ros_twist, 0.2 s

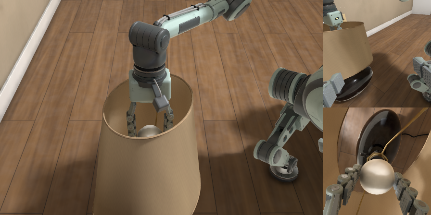R 659 -269 382, 0 0 -100, 76 -65 0, 59. L 480 53 493, -3 -95 -32, -99 -1 11, 116. Camera 1136 229 976, -57 -56 -60, -70 71 1

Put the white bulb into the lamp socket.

right_twist: {linear: {x: 0.000, y: 0.000, z: 0.000}, angular: {x: 0.00, y: 0.00, z: 0.00}}
right_gripper: {position: 0.069}
left_twist: {linear: {x: 0.000, y: 0.000, z: 0.000}, angular: {x: 0.00, y: 0.00, z: 0.00}}
left_gripper: {position: 0.116}
